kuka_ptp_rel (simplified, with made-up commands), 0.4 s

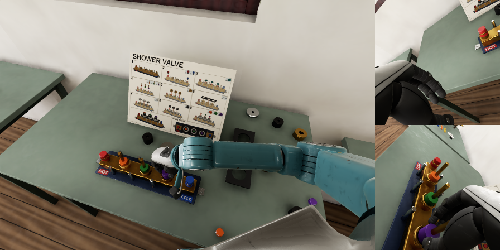R joints 37 31 -69 119 19 -71 42, 376 -40 82, 0 0 -100, 83 56 0, 21, tips 15 28 124, 23 64 125, 6 64 125. L joints -24 52 28 132 55 -72 10, 346 393 179, 0 0 -100, -99 15 0, 29, tips 15 -25 124, 24 -69 125, 7 -69 126. Torso joints 409. Base. Head -19 50. Camera 111 -25 621, 61 -20 -77, -32 -95 0

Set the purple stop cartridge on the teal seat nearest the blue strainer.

R: PTP_REL {A1 -0.37, A2 0.06, A3 -0.14, A4 0.32, A5 -0.47, A6 -0.09, A7 0.21}
R: GRIP(6.4)
